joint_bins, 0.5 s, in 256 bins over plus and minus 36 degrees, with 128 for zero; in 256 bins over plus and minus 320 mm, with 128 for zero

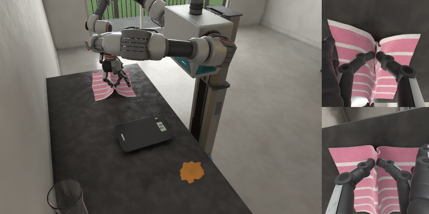R joints -51 129 32 116 -78 58 56, 436 -301 48, 0 0 -100, -99 11 0, 0, tips 0 -9 146, 23 84 143, 0 8 148, -23 78 145. L joints 104 5 -111 88 -74 71 72, 465 -56 66, 0 0 -100, 99 -11 0, 0, tips 0 10 145, 23 -77 146, 0 -8 147, -23 -78 145. Torso joints 716. Base. Camera 661 973 699, -33 -72 -60, -92 40 3

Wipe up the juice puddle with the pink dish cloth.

113 133 129 125 118 118 135 1 128 128 128 128 128 128 128 128 128 128 128 128 128 128 128 128 128 128 128 0 128 128 128 128 128 128 128 128 128 128 128 128 128 128 128 128
